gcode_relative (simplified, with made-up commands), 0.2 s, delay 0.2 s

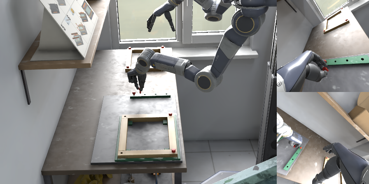R 432 -232 338, 0 0 -100, 100 0 0, 96, tips 15 -12 123, 21 106 124, 4 106 125, -13 107 122, -28 104 102. L 530 -74 97, 0 0 -100, -56 83 0, 6, tips 14 -35 124, 25 -57 126, 6 -56 125, -10 -40 59, -21 -39 53. Base. Camera 285 1625 1049, 13 -86 -50, -99 -12 -5

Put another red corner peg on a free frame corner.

T2 G91 G1 X14.3 Y46.2 Z0.5 A0.0 B0.0 C0.0 S0.0
